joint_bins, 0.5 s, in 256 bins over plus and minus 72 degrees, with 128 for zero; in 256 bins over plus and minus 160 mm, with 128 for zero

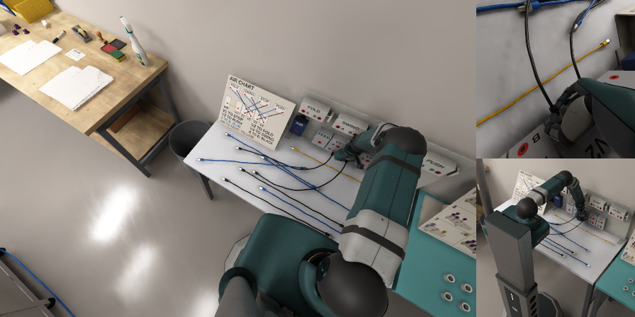R joints 2 80 69 14 -105, 669 -54 905, 36 -59 -72, -1 77 -64, 2, tips 18 35 106, 19 58 107, 7 45 62. Torso joints 915. Base. Camera -8 205 1846, 38 22 -90, 50 -86 0

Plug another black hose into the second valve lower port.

128 127 132 125 128 3 129 117 133 126 140 135 128 128 128 128 128 128 128
